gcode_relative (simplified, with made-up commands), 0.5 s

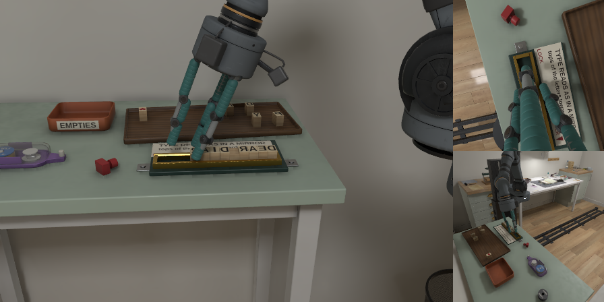R 498 -240 46, 37 0 -93, 44 -88 17, 41. Camera 516 408 342, -11 -89 -43, -99 11 2

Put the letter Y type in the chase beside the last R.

G91 G1 X-50.3 Y-59.8 Z19.0 A-0.2 B0.1 C0.0 S40.9
